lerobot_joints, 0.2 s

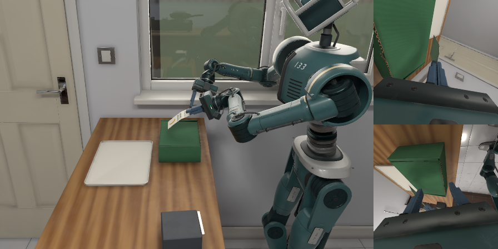R joints 4 58 2 107 -93 79 98, 430 -327 153, 29 53 -80, -94 -1 -35, 65. L joints 60 -16 -92 79 -5 -83 2, 477 -220 175, 89 -21 -41, 42 2 91, 0. Torso joints 498. Base. Camera 507 1181 765, -1 -91 -42, -100 1 1
{"right_j1.pos": 4.3, "right_j2.pos": 57.8, "right_j3.pos": 2.2, "right_j4.pos": 107.4, "right_j5.pos": -92.6, "right_j6.pos": 79.2, "right_j7.pos": 98.3, "right_grip.pos": 59, "left_j1.pos": 60.0, "left_j2.pos": -16.1, "left_j3.pos": -91.8, "left_j4.pos": 79.0, "left_j5.pos": -4.9, "left_j6.pos": -83.2, "left_j7.pos": 2.4, "left_grip.pos": 0, "t1.pos": 497.5, "forward.pos": 0.0, "left.pos": 0.0, "turn_left.pos": 0.0}

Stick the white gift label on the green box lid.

{"right_j1.pos": 4.3, "right_j2.pos": 57.8, "right_j3.pos": 2.2, "right_j4.pos": 107.4, "right_j5.pos": -92.6, "right_j6.pos": 79.2, "right_j7.pos": 98.3, "right_grip.pos": 59, "left_j1.pos": 59.5, "left_j2.pos": -16.1, "left_j3.pos": -92.2, "left_j4.pos": 78.4, "left_j5.pos": -5.4, "left_j6.pos": -82.7, "left_j7.pos": 2.8, "left_grip.pos": 3, "t1.pos": 497.5, "forward.pos": 0.0, "left.pos": 0.0, "turn_left.pos": 0.0}
